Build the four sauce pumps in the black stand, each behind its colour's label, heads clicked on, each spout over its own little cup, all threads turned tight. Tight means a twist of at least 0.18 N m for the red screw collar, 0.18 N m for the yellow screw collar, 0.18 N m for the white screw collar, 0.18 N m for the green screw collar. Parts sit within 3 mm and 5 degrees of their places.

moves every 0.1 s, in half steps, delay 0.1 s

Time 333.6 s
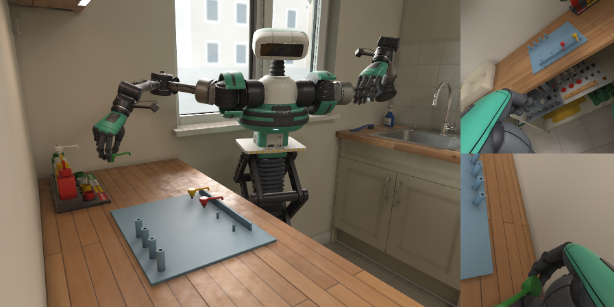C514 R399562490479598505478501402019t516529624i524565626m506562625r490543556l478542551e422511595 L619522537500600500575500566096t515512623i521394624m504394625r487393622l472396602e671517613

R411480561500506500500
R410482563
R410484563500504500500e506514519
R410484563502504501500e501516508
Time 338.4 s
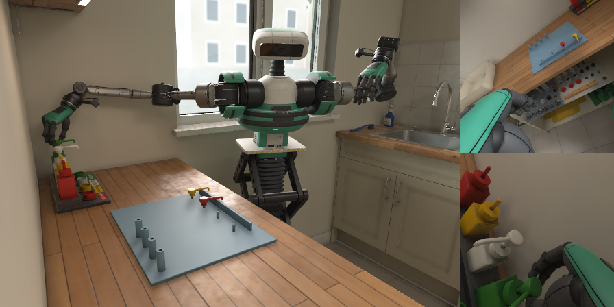C514 R330563540477597502467494406020t513528624i525564625m507562625r490543555l478542551e422524597 L619522536500600500575500566096t515512623i521394624m504394625r487393622l472396602e671517613

R502504501500514500500
R500504500500518500500
R501506498500518500500
hold
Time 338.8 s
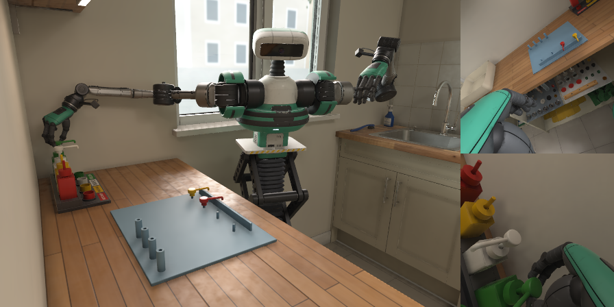C514 R330564540478597504457494410019t512528624i525563625m507562625r490543555l478542551e422523599 L619522537500600500575500566096t515512623i521394624m504394625r487393622l472396602e671517613

R500500500500504500500
hold
hold
R500500500500506500500
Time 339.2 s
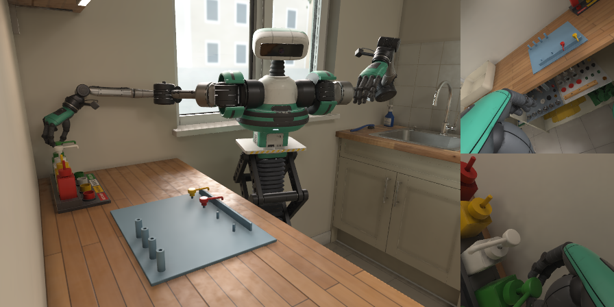C514 R330564540478597505454494411019t512528624i525563625m507562625r490543555l478542551e423523600 L619522537500600500575500566096t515512623i521394624m504394625r487393622l472396602e671517613

R500500500500510500500
R500498500500508500500
hold
hold
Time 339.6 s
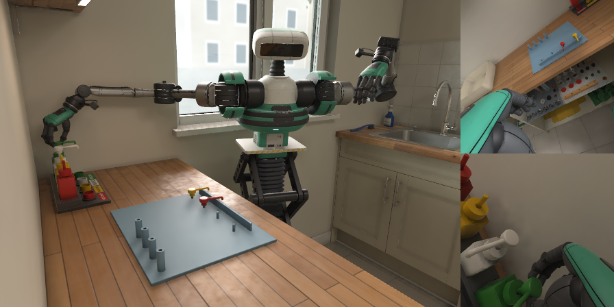C514 R330564540478597506450494414019t512528624i525563625m507562625r490543555l478542551e423522601 L619522537500600500575500566096t515512623i521394624m504394625r487393622l472396602e671517613

Rt502516496i498493498m499493497
R500498500500498500500t501505499i499498499m500498499
R500498500500500500500t500499500i500501500m500501500
R500500500500502500500t500499500i500501500
R500500500t500498500i500502500m500502500
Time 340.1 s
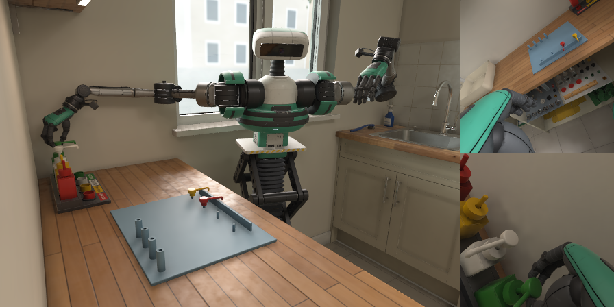C514 R330564540478597506450494414023t511526624i525565625m507563625r490543555l478542551e423522601 L619522537500600500575500566096t515512623i521394624m504394625r487393622l472396602e671517613

R503494500500498500500t500498500i500502500m500502500
R511470491t501495500i500506500m500507500r500499501l500499501
R526450482500500500500t502493500i500509500m500510500r500499502
R552454463500500500500t503495500r500498506l501498505
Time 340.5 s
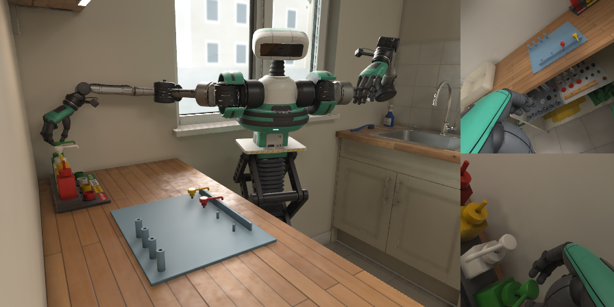C514 R331560539478597506450494414031t512523624i525569626m507568625r490543556l478541551e423521601 L619522537500600500575500566096t515512623i521394624m504394625r487393622l472396602e671517613

R576472447501498498500i499504500r500499504l501499504
R588488438501496498500r500498507l501499506e514470525
R590496437500494497500r500499505
R590502437498494496500r500499504l500499504
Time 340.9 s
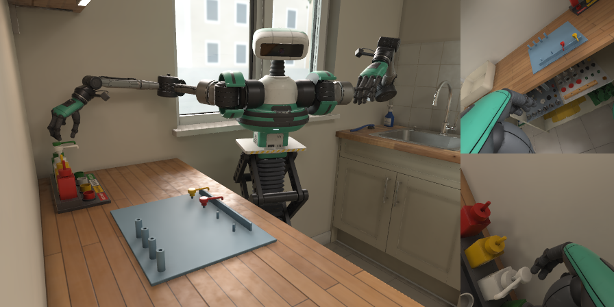C514 R348555528478597506452495413041t514519624i524575626m507575625r490540563l479539557e426515607 L619522537500600500575500566096t515512623i521394624m504394625r487393622l472396602e671517613

R592506438501494496500t501500500
R594508440501494496500r500500501l500500501
R592510441500494497500
R592512441500494497500
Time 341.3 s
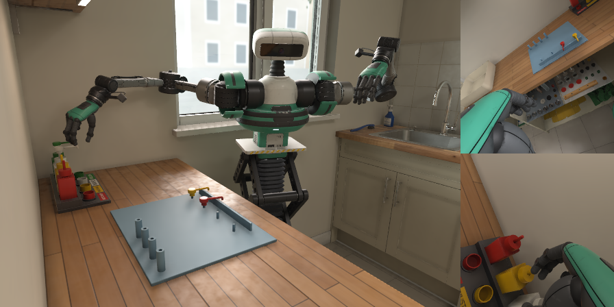C514 R368557515480598505455496411041t515519624i524575626m507575625r490540566l478539560e427510609 L619522537500600500575500566096t515512623i521394624m504394625r487393622l472396602e671517613

R594512442501494496500
R595514445501494496500
R595516445501494496500e488504476
R595518448501494496500e487504473
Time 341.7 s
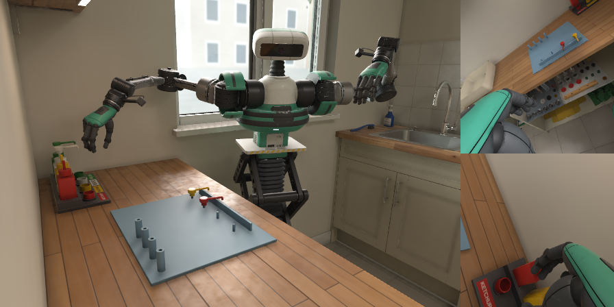C514 R389560503482598505459497409041t515519624i524575626m507575625r490540566l479539560e426508606 L619522537500600500575500566096t515512623i521394624m504394625r487393622l472396602e671517613

R597520449500494497500e486502468
R597522452500494497500
R597522452500494497500
R596524456501492496500
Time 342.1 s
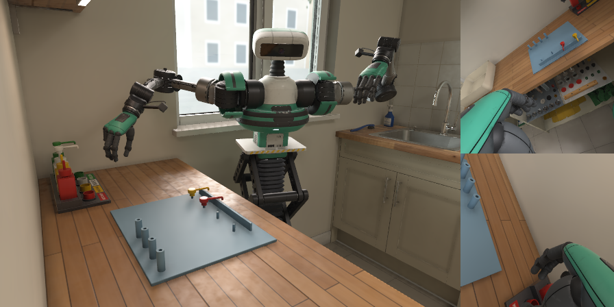C514 R410564492484599504463498407041t515519624i524575626m507575625r490540566l479539560e423508599 L619522537500600500575500566096t515512623i521394624m504394625r487393622l472396602e671517613

R599526459501492496500
R600528462500494497500
R600530464500494497500
R600532469500494497500
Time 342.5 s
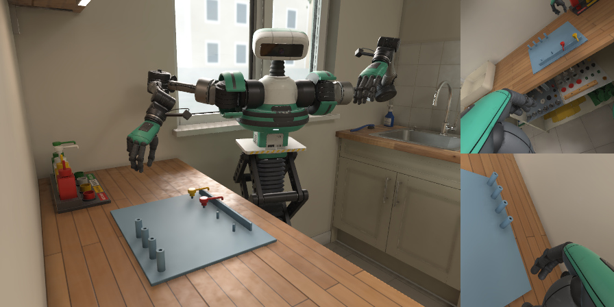C514 R431570484486599504467499405041t515519624i524575626m507575625r490540566l479539560e420510587 L619522537500600500575500566096t515512623i521394624m504394625r487393622l472396602e671517613

R600534474501494498500e492528430
R602538483501494498500
R603540488500496497500
R600546499500496497500
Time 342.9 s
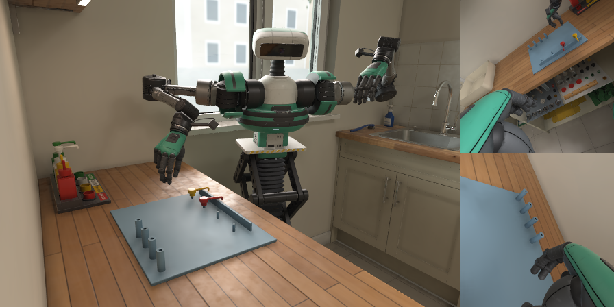C514 R453578479487599504471500404041t515519624i524575626m507575625r490540566l479539560e418515573 L619522536500600500575500566096t515512623i521394624m504394625r487393622l472396602e671517613

R595546510500496497500
R579542518501496498500
R559534521
R531520515
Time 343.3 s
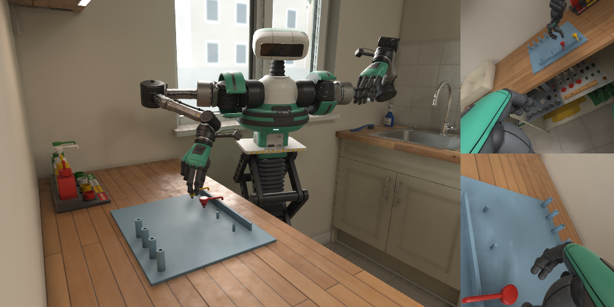C514 R472587481488599504474500403041t515519624i524575626m507575625r490540566l479539560e420519559 L619522536500600500575500566096t515512623i521394624m504394625r487393622l472396602e671517613

hold
R500500500
hold
R500502500
R502516501
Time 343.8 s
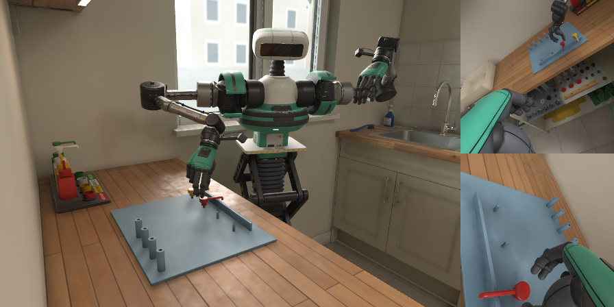C514 R475589483488599504474501403041t515519624i524575626m507575625r490540566l479539560e420521556 L619522537500600500575500566096t515512623i521394624m504394625r487393622l472396602e671517613

R502530501497500500500
R500534500
R500530500
R500516500
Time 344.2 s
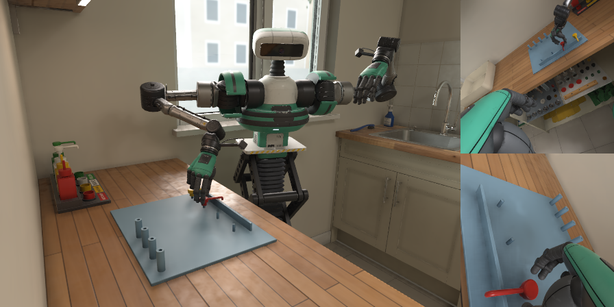C514 R475595483488599503474499403041t515519624i524575626m507575625r490540566l479539560e421522555 L619522537500600500575500566096t515512623i521394624m504394625r487393622l472396602e671517613

R500504500
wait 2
R500500500500498500500t500506500i500494500m500494500
Rt500511500i500488500m500488500
R500498500500500500500t500512500i500487500m500488500
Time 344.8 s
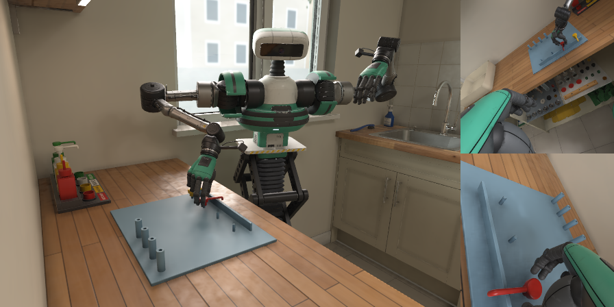C514 R475596483488599502474499403039t515520624i524574626m507573625r490540566l479539560e421522555 L619522537500600500575500566096t515512623i521394624m504394625r487393622l472396602e671517613

R497494500500504500500t500503499i500498499m500498499
R488478493500502500500t501513496i499496498m499496497r500500498l500500498
R472460484t503526491i498490496m499491495r500500497l501500497
R444452474500496500500t504533487i498485495m499486494r500500497
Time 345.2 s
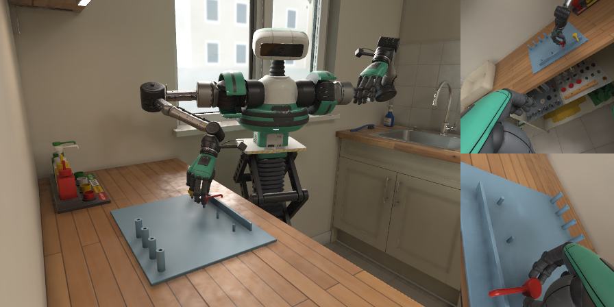C514 R474594482488599503474500404024t515527624i524566625m506565625r490540566l478539559e421522555 L619522536500600500575500566096t515512623i521394624m504394625r487393622l472396602e671517613

R421458469t503527489i498485495m500489495r500500497l501501497
R407460472500494500500t502521493i498486496m500490497r500500497
R405460478500494500500t502524491i498484495m500489496r500500497l500500498e493482557
R405458485498494499500t503528489i498483494m499487495r500500497l500500498e496486556
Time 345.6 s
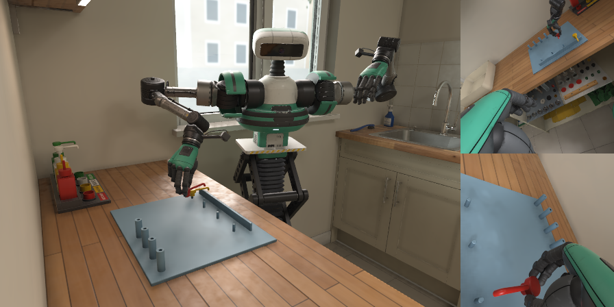C514 R459585476488599503477500403020t515530623i524566625m506564624r490540561l479540555e419516565 L619522536500600500575500566096t515512623i521394624m504394625r487393622l472396602e671517613

R404458489498494499500t503531487i497481494m499486494l500500498
R402458495500494500500r500501497l500501498
R403460501500492500500l500501498
R403460504499492502500t504531487
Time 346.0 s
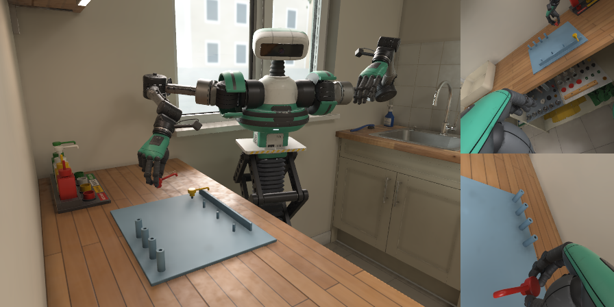C514 R438577473488599502481500402020t515530624i524566625m505562624r490540558l479540553e419513575 L619522537500600500575500566096t515512623i521394624m504394625r487393622l472396602e671517613

R404460506499494502500r499501499l500501499e503496530
R403460511500494500500e502502524
R402462512500492500500
R402462515500492500500i497481493r500502499
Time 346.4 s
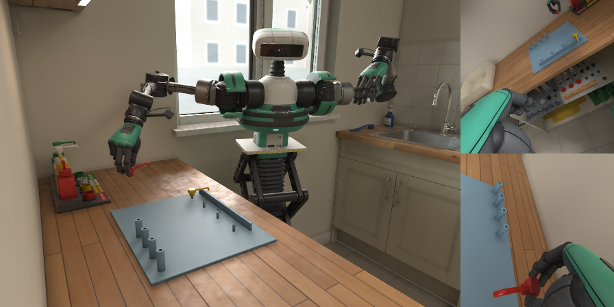C514 R417568475488599501487500401019t515530624i524566625m505562624r490541557l478541551e419512582 L619522537500600500575500566096t515512623i521394624m504394625r487393622l472396602e671517613

R404466516500492500500
R404466519500492503500
R403468521500494503500
R403470524500494500500
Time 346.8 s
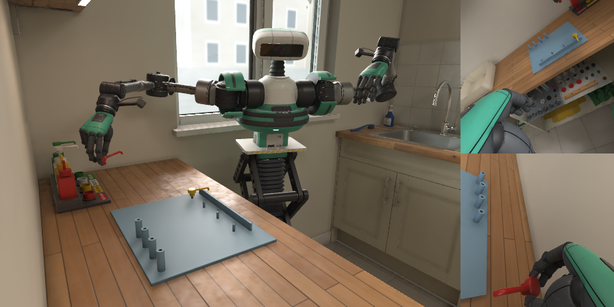C514 R396560478488599500493499400020t515530624i523566625m505562624r490543556l478542551e419512584 L619522537500600500575500566096t515512623i521394624m504394625r487393622l472396602e671517613

R402472525500494500500
R404476526502494501500
R408486527502494501500
R425502525
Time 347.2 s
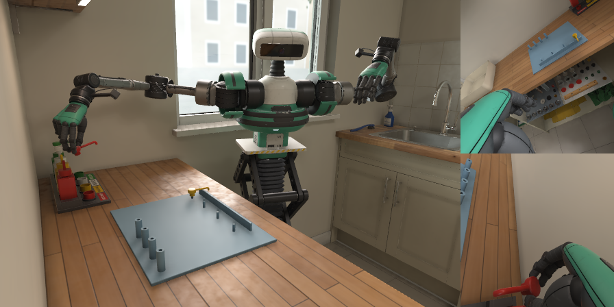C514 R374554483488599500497500400020t515530624i523566625m505562624r490543556l478542551e419514580 L619522537500600500575500566096t515512623i521394624m504394625r487393622l472396602e671517613

R445514517
R471512509t503531487m501488495
R492504504
Rt502528489i498482494m500490496
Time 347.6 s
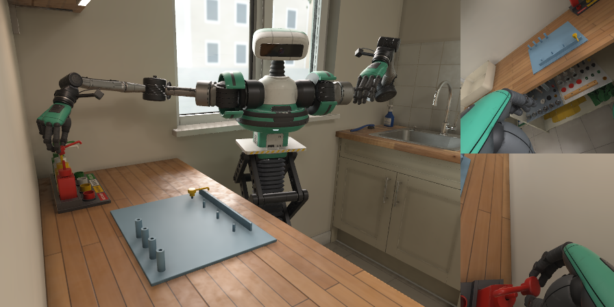C514 R362556486489599500499500400020t515530624i523566625m505562624r490543556l478542551e418516574 L619522536500600500575500566096t515512623i521394624m504394625r487393622l472396602e671517613

Rt501521493i499486496m500493498l500500499
R500502500499500502500
R499506504493504510500i498486495m500492497
R501512508485508517500
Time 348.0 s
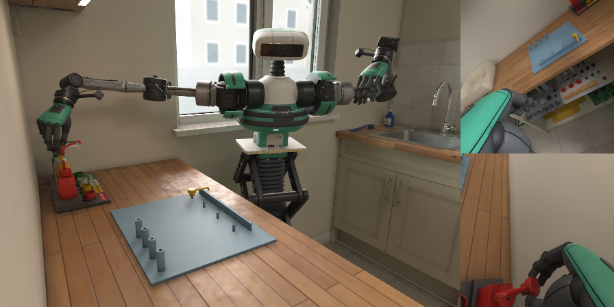C514 R362556487488599500499500400020t514529624i525566625m506563625r490543556l478542551e418516575 L619522537500600500575500566096t515512623i521394624m504394625r487393622l472396602e671517613

R505514514481510519500
R505516514483510517500
R504516508487506511500t504522493i497487496
R502516501495502504500
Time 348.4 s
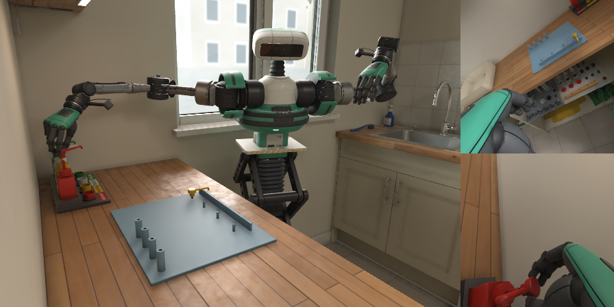C514 R362559489475596490493487401020t513529624i524565625m506563625r490543556l478542550e419515588 L619522537500600500575500566096t515512623i521394624m504394625r487393622l472396602e671517613

R501516498
R500514500
R500508500
Rt504525491i498484495m500490496
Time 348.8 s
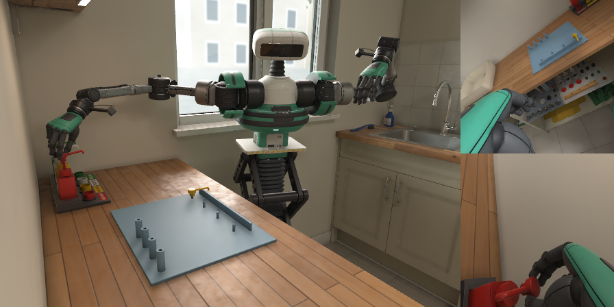C514 R363562488473595487492485402020t514529624i524566625m506563625r490543556l478542550e420516589 L619522536500600500575500566096t515512623i521394624m504394625r487393622l472396602e671517613

R499504502t504529489i498483494m500489495
Rt505532487i497481493m500487494
R499506502t505531487
R499516502
